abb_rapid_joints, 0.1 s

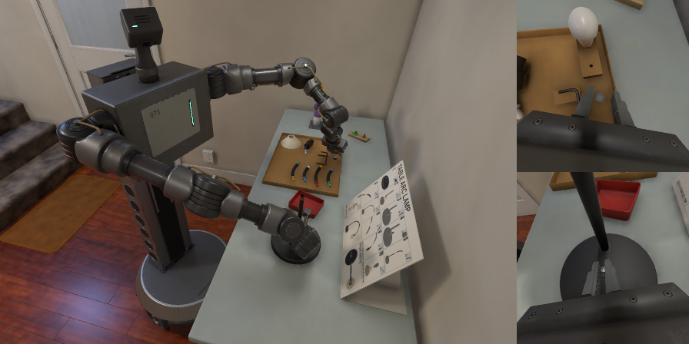R joints 78 -13 -131 29 -24 65 -133, 573 101 42, -38 59 -71, 84 55 0, 9. L joints 93 59 -130 80 -66 -23 -158, 472 671 46, 2 54 -84, 100 -5 0, 31. Torso joints 710. Base. Camera 858 -532 863, -46 64 -62, 81 59 0
T_ROB_R: MoveAbsJ [78.3,-12.9,-130.9,29.1,-23.7,64.6,-133.0], vmax, fine, tool0;
T_ROB_R: g_MoveTo 9.0;
T_ROB_L: MoveAbsJ [93.3,58.7,-129.7,80.2,-65.9,-23.1,-157.8], vmax, fine, tool0;
T_ROB_L: g_MoveTo 31.3;
Set_torso [709.8];
Set_base [0.0,0.0,0.0];

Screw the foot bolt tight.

T_ROB_R: MoveAbsJ [78.1,-13.0,-131.1,28.7,-23.5,64.8,-133.0], vmax, fine, tool0;
T_ROB_R: g_MoveTo 6.7;
T_ROB_L: MoveAbsJ [93.3,58.7,-129.7,80.0,-65.9,-23.0,-157.9], vmax, fine, tool0;
Set_base [-0.1,0.0,0.0];
